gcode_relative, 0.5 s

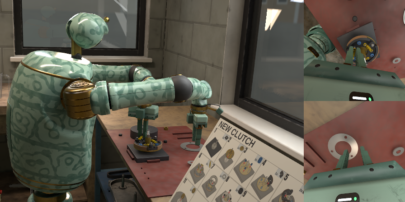R 585 -53 51, 0 0 -100, -17 -99 0, 36. L 359 -27 82, 0 0 -100, 80 -59 0, 9. Base. Camera -57 -1375 571, 31 92 -24, 95 -30 5

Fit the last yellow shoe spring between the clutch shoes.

T2 G91 G1 X0.5 Y0.0 Z-5.3 A1.9 B-1.5 C-2.1 S0.0
